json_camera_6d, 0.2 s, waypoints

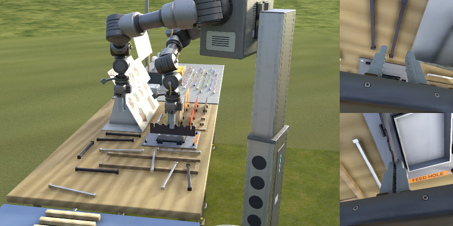R 11 57 1852, 0 95 31, 22 -30 93, 3. L -225 -23 1937, -1 95 31, 15 -30 94, 34. Base. Camera 708, 1 -95 -31
{"right": {"position": [0.011, 0.057, 1.852], "rotation": [-0.976, -0.067, 0.205, 0.216, -0.299, 0.930], "gripper": 0.003}, "left": {"position": [-0.225, -0.023, 1.937], "rotation": [-0.988, -0.059, 0.142, 0.153, -0.300, 0.942], "gripper": 0.034}, "base": [0.000, 0.000, 0.000]}

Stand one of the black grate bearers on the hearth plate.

{"right": {"position": [0.000, 0.070, 1.852], "rotation": [-0.986, -0.060, 0.156, 0.167, -0.301, 0.939], "gripper": 0.000}, "left": {"position": [-0.224, -0.024, 1.937], "rotation": [-0.988, -0.059, 0.142, 0.153, -0.300, 0.942], "gripper": 0.034}, "base": [0.000, 0.000, 0.000]}
